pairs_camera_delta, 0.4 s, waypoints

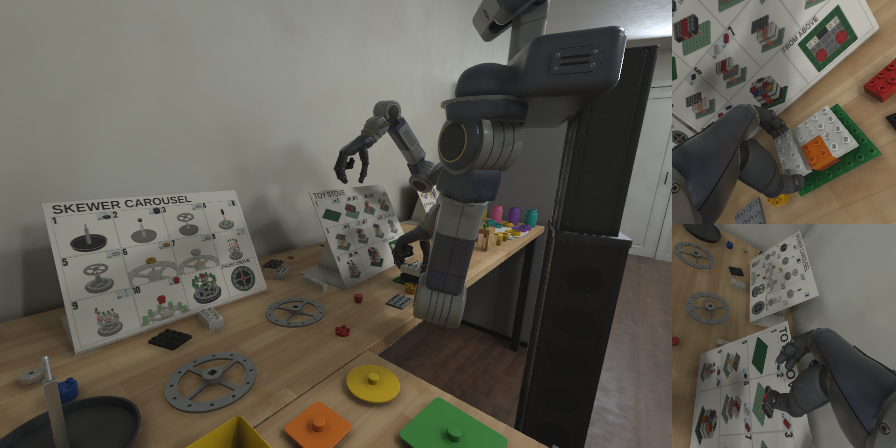R 52 -140 983, -2 98 21, -95 5 -32, 38, tips 15 20 125, 24 73 126, 6 73 126, -10 40 66, -22 39 59. L 226 127 945, -2 98 19, 72 15 -67, 57, tips 16 -10 125, 23 -82 125, 6 -82 125, -10 -43 56, -22 -42 51. Base. Camera 373, 2 -98 -21

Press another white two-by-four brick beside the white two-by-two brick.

R: position x=+0 y=+0 z=+0 rotation rx=+0.1 ry=+0.0 rz=-0.1 grip=+1 thumb thumb_x=+0 thumb_y=+0 thumb_z=+0 index index_x=+0 index_y=+0 index_z=+0 middle middle_x=+0 middle_y=+0 middle_z=+0 ring ring_x=+0 ring_y=+1 ring_z=-1 little little_x=+1 little_y=+0 little_z=-1 | L: position x=+3 y=+3 z=+3 rotation rx=+0.1 ry=+0.0 rz=+0.0 grip=-15 thumb thumb_x=+1 thumb_y=-35 thumb_z=-7 index index_x=-1 index_y=+18 index_z=-3 middle middle_x=-1 middle_y=+18 middle_z=-4 ring ring_x=+0 ring_y=+0 ring_z=+0 little little_x=+1 little_y=+0 little_z=+0 | base forward=+0 left=+0 turn_left=+0.0
